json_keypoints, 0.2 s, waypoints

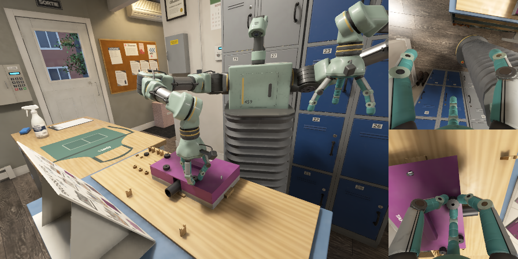R 518 -224 92, -1 0 -100, 46 -89 0, 20, tips 0 -19 147, 15 9 146, -15 10 146. L 344 224 287, 0 0 -100, 21 -98 0, 142, tips 0 82 147, 71 -41 147, -71 -41 147. Base. Camera 1006 -72 445, -91 -25 -34, -24 97 -7
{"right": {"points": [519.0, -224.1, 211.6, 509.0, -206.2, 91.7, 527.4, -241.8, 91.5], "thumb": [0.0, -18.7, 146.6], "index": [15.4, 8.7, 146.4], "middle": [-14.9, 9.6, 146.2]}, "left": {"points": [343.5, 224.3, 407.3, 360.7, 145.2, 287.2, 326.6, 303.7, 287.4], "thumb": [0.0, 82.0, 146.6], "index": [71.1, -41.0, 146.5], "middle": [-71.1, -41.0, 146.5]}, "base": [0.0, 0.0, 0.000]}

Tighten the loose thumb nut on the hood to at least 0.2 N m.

{"right": {"points": [518.3, -224.0, 211.6, 520.1, -212.1, 91.6, 516.9, -235.8, 91.6], "thumb": [0.0, 3.7, 134.2], "index": [-11.5, -6.8, 127.9], "middle": [9.8, -6.2, 128.5]}, "left": {"points": [343.4, 224.5, 407.3, 360.7, 145.5, 287.1, 326.5, 304.0, 287.4]}}
